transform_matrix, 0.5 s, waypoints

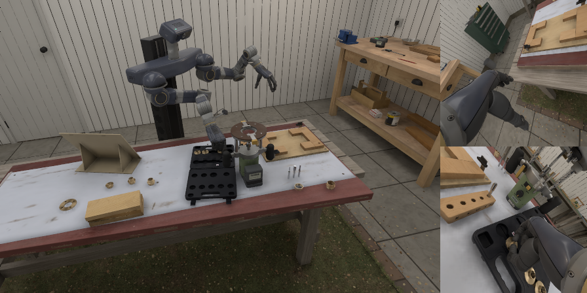R 484 -207 22, 6 -7 -100, 90 -42 8, 0, tips 17 35 106, 19 56 107, 7 45 63, -10 43 56, -22 42 51. L 437 344 164, 0 0 -100, -100 0 0, 96, tips 15 12 123, 21 -106 124, 4 -106 125, -13 -107 122, -28 -104 102. Base. Camera 1156 -1069 774, -51 66 -55, 81 58 -6
right matrix: 0.426 0.903 0.059 0.484 0.904 -0.422 -0.066 -0.207 -0.034 0.081 -0.996 0.022; gripper: 0.000; thumb: 0.017 0.035 0.106; index: 0.019 0.056 0.107; middle: 0.007 0.045 0.063; ring: -0.010 0.043 0.056; little: -0.022 0.042 0.051
left matrix: 0.000 -1.000 -0.001 0.437 -1.000 0.000 -0.002 0.344 0.002 0.001 -1.000 0.164; gripper: 0.096; thumb: 0.015 0.012 0.123; index: 0.021 -0.106 0.124; middle: 0.004 -0.106 0.125; ring: -0.013 -0.107 0.122; little: -0.028 -0.104 0.102
base: 0.000 0.000 0.000

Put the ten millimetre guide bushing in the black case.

right matrix: 0.425 0.904 0.049 0.484 0.904 -0.422 -0.066 -0.206 -0.039 0.072 -0.997 0.015; thumb: 0.018 0.043 0.102; index: 0.020 0.048 0.103; little: -0.021 0.042 0.051
left matrix: 0.000 -1.000 -0.002 0.438 -1.000 0.000 -0.002 0.344 0.002 0.002 -1.000 0.164
